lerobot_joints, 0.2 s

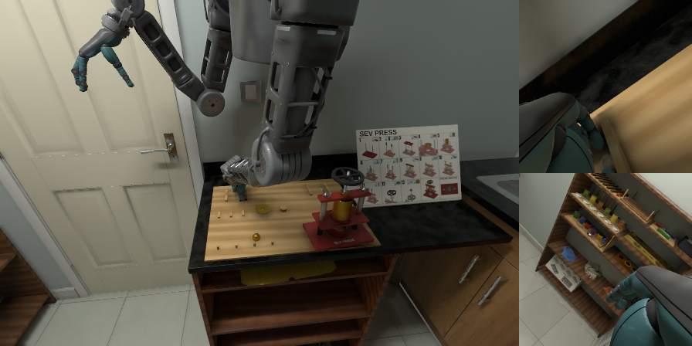R joints 10 11 -9 144 7 -115 16, 412 -206 1342, 0 0 -100, 100 0 0, 96, tips 15 -12 123, 21 106 124, 4 106 125, -13 107 122. L joints 4 -3 -87 61 28 -31 -36, 54 -201 864, 0 0 -100, 25 97 0, 14, tips 18 -26 106, 17 -67 107, 6 -43 74, -10 -40 67. Torso joints 685. Base. Camera 250 593 1465, -28 -81 -51, -94 34 -2
{"right_j1.pos": 9.6, "right_j2.pos": 11.4, "right_j3.pos": -8.8, "right_j4.pos": 143.8, "right_j5.pos": 6.6, "right_j6.pos": -114.8, "right_j7.pos": 15.9, "right_grip.pos": 100, "right_thumb_x.pos": 14.9, "right_thumb_y.pos": -12.0, "right_thumb_z.pos": 123.1, "right_index_x.pos": 21.1, "right_index_y.pos": 105.6, "right_index_z.pos": 124.2, "right_middle_x.pos": 3.9, "right_middle_y.pos": 106.3, "right_middle_z.pos": 125.3, "right_ring_x.pos": -12.5, "right_ring_y.pos": 106.7, "right_ring_z.pos": 121.6, "left_j1.pos": 4.2, "left_j2.pos": -3.2, "left_j3.pos": -86.8, "left_j4.pos": 61.1, "left_j5.pos": 27.6, "left_j6.pos": -31.3, "left_j7.pos": -35.7, "left_grip.pos": 15, "left_thumb_x.pos": 17.6, "left_thumb_y.pos": -26.0, "left_thumb_z.pos": 106.0, "left_index_x.pos": 17.4, "left_index_y.pos": -67.5, "left_index_z.pos": 107.3, "left_middle_x.pos": 6.1, "left_middle_y.pos": -43.2, "left_middle_z.pos": 74.3, "left_ring_x.pos": -9.9, "left_ring_y.pos": -40.2, "left_ring_z.pos": 66.5, "t1.pos": 685.0, "forward.pos": 0.0, "left.pos": 0.0, "turn_left.pos": 0.0}

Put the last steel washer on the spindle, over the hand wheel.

{"right_j1.pos": 9.6, "right_j2.pos": 11.4, "right_j3.pos": -8.8, "right_j4.pos": 143.8, "right_j5.pos": 6.6, "right_j6.pos": -114.8, "right_j7.pos": 15.9, "right_grip.pos": 100, "right_thumb_x.pos": 14.9, "right_thumb_y.pos": -12.0, "right_thumb_z.pos": 123.1, "right_index_x.pos": 21.1, "right_index_y.pos": 105.6, "right_index_z.pos": 124.3, "right_middle_x.pos": 3.9, "right_middle_y.pos": 106.3, "right_middle_z.pos": 125.3, "right_ring_x.pos": -12.6, "right_ring_y.pos": 106.7, "right_ring_z.pos": 121.6, "left_j1.pos": 4.2, "left_j2.pos": -3.1, "left_j3.pos": -86.8, "left_j4.pos": 61.2, "left_j5.pos": 27.6, "left_j6.pos": -31.4, "left_j7.pos": -35.7, "left_grip.pos": 8, "left_thumb_x.pos": 17.6, "left_thumb_y.pos": -29.9, "left_thumb_z.pos": 106.9, "left_index_x.pos": 17.4, "left_index_y.pos": -63.5, "left_index_z.pos": 108.2, "left_middle_x.pos": 6.7, "left_middle_y.pos": -43.3, "left_middle_z.pos": 74.0, "left_ring_x.pos": -10.0, "left_ring_y.pos": -40.7, "left_ring_z.pos": 65.9, "t1.pos": 685.0, "forward.pos": -0.1, "left.pos": 0.0, "turn_left.pos": 0.0}
